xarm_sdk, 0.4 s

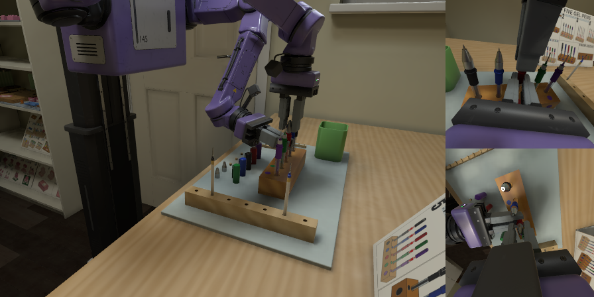R 528 -62 143, 0 0 -100, 99 -17 0, 20. L 524 -61 95, 93 -30 -21, -30 -95 0, 12. Base. Camera 630 -701 333, -36 86 -37, 92 39 2
right.set_servo_cartesian([528.1, -62.2, 143.4, -180.0, 0.2, 80.3])
right.set_gripper_position(178)
left.set_servo_cartesian([523.7, -60.8, 94.7, -179.6, -78.1, -18.1])
left.set_gripper_position(106)
base.move(0.0, 0.0, 0.0)

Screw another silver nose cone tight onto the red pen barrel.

right.set_servo_cartesian([528.1, -62.4, 142.6, -179.9, -0.3, 138.2])
left.set_servo_cartesian([523.9, -60.7, 94.6, -179.8, -78.1, -17.8])
left.set_gripper_position(0)
